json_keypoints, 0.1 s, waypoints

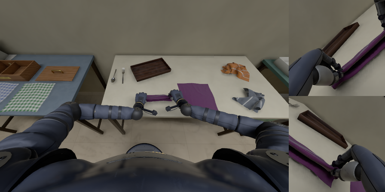R 524 -204 884, 42 6 -91, 90 13 42, 0, tips 16 41 126, 25 50 126, 7 50 127, -10 43 56, -22 42 51. L 499 -1 885, 42 -7 -91, -89 15 -42, 0, tips 19 -44 124, 23 -55 127, 5 -34 118, -10 -43 56, -22 -42 51. Base. Head 0 57. Camera 120 0 1523, 54 0 -84, 0 -100 0
{"right": {"points": [474.3, -211.2, 992.9, 515.4, -204.9, 879.8, 533.3, -202.2, 888.3], "thumb": [15.8, 40.6, 125.6], "index": [25.3, 50.2, 125.6], "middle": [6.8, 50.4, 126.9], "ring": [-10.5, 42.6, 55.9], "little": [-21.8, 41.6, 51.1]}, "left": {"points": [449.5, 8.0, 993.3, 490.5, 0.6, 880.3, 508.3, -2.4, 888.8], "thumb": [18.6, -43.7, 124.4], "index": [23.0, -55.4, 126.8], "middle": [4.5, -34.3, 117.8], "ring": [-10.0, -43.5, 55.6], "little": [-21.9, -42.1, 50.9]}, "base": [0.0, 0.0, 0.000], "head": [0.000, 1.001]}

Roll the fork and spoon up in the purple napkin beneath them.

{"right": {"points": [485.5, -210.3, 989.2, 521.2, -204.9, 874.3, 539.5, -202.2, 881.8], "thumb": [18.7, 73.6, 110.5], "index": [20.3, 37.4, 119.6], "middle": [4.2, 33.9, 117.3], "ring": [-9.8, 41.9, 56.6], "little": [-21.4, 41.6, 51.1]}, "left": {"points": [461.7, 7.0, 989.2, 498.3, 0.6, 874.7, 516.5, -2.4, 882.4], "thumb": [18.5, -71.6, 109.6], "index": [20.1, -37.5, 119.7], "middle": [4.4, -33.8, 117.4], "ring": [-10.2, -43.2, 55.6], "little": [-21.3, -41.1, 51.6]}, "base": [-0.6, 0.0, -0.001], "head": [0.006, 0.997]}
